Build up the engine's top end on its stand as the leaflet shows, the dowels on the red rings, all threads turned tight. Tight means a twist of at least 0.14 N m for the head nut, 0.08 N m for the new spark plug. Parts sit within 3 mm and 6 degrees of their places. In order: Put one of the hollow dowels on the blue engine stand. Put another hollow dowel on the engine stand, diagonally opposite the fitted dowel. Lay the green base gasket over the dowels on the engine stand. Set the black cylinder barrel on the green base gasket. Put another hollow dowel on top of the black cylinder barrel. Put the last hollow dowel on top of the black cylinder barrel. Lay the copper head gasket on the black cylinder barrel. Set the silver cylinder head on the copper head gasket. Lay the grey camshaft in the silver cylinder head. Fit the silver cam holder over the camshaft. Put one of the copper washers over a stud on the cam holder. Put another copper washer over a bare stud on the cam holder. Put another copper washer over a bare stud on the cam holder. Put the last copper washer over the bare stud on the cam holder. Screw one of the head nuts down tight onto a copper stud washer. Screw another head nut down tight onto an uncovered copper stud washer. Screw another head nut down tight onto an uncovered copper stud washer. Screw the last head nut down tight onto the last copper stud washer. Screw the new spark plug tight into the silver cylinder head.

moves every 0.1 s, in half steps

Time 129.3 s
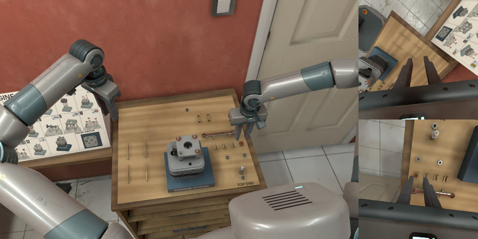C553 R551738399499600500401500487027e624630380 L430686392500600500419500559032e385629320

hold
hold
hold
hold
R501512498
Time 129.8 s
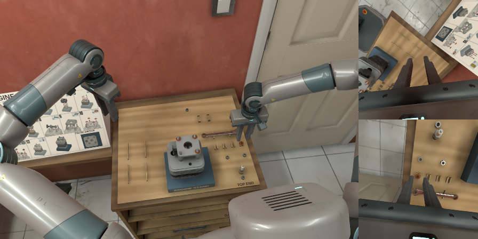C553 R552740400500600500401500487027e625632380 L430686392500600500419500559032e385629320

R503526500
R503544500e488522511
R503552500e487528513
R501546498500500500500
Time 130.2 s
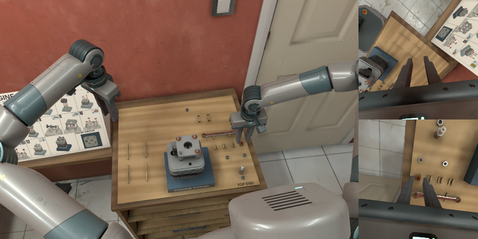C553 R552745400500600500401500487027e624634381 L430686392500600500419500559032e385629320

R503536497
R501520498
hold
hold
